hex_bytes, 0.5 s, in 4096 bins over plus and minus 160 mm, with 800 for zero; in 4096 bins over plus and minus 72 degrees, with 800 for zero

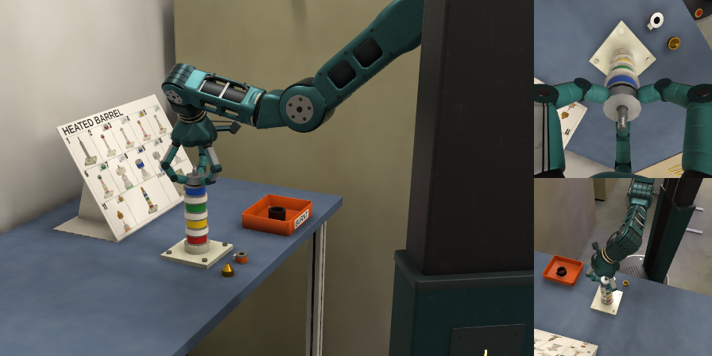R -155 481 1395, -1 100 -1, -21 -1 -98, 35, tips 0 -26 135, 22 13 135, -22 13 135. Base. Camera 652, 0 32 95, 100 0 0

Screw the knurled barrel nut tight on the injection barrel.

7FD7F97FE807800B63DCF800800800800800800800800800800800800
